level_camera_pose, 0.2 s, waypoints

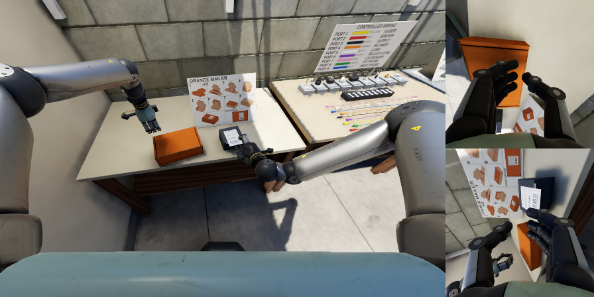R 86 534 453, -27 41 87, 13 91 -39, 24, tips 0 -22 145, 23 20 146, 0 20 146, -23 20 147. L -352 533 556, -3 99 12, -37 -12 92, 6, tips 0 13 144, 23 -11 146, 0 -11 147, -23 -10 146. Base. Head 0 52. Camera 1496, 0 79 62, 100 0 0
R522633363473541587513591461024t500500500i500500500m500500500r500500500 L412633389497599512463488592006t500500500i500500500m500500500r500500500 B500500500 E500500

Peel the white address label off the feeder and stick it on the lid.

R521634364473541587513591461024m500501501 L412634389497599512463488592006m500500499
